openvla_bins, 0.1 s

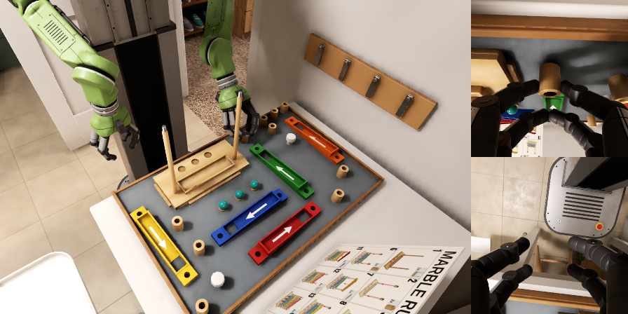R -330 -29 825, -13 59 80, 67 -54 51, 44, tips 18 -30 147, 18 29 147, -18 30 147, -18 -30 147. L 35 -72 896, 35 89 28, 78 -45 44, 19, tips 18 17 146, 18 -18 146, -18 -6 142, -18 6 142. Base. Camera 1446, 6 -65 -76

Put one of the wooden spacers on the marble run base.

128 128 128 128 128 128 89 128 128 128 128 128 128 128 128 128 128 128 128 129 121 119 128 128 128 9 128 128 128 128 128 128 128 128 128 128 128 128 128 128 128
